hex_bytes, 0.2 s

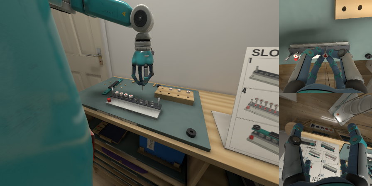R 348 -44 -52, 0 100 0, -57 0 82, 126, tips 0 -73 123, 72 0 123, 0 72 123, -72 0 123. L 14 148 379, 1 100 1, 96 -1 28, 11, tips 0 12 123, 13 0 123, 0 -13 123, -12 0 122. Base. Head 55 28. Camera 274, 0 47 88, 100 0 0

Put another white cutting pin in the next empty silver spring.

8008008008008008000008008008008008008008008008008008008007656B885E7F4811784FFF800800800800800800800800800800800800800800800800800
